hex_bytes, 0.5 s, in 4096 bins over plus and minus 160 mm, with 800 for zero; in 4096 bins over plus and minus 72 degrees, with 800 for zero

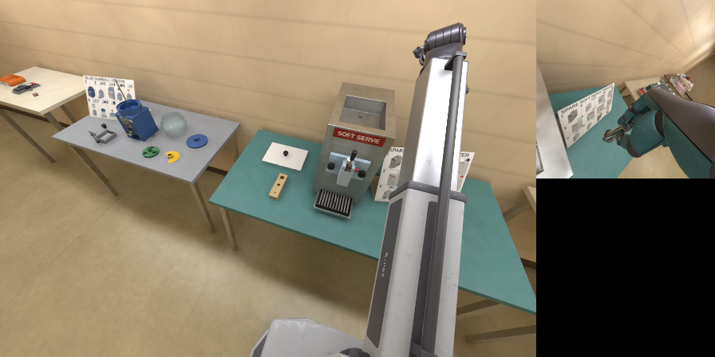R 559 373 653, 0 100 0, 99 0 16, 8, tips 15 35 122, 23 60 122, 6 58 123, -8 29 64, -17 31 56. Base. Head 21 48. Camera 961, 0 75 66, 100 0 0

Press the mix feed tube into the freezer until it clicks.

7EF8097FA801804800FFF800800800800800800800800800800800800800800800A03A0A802800800
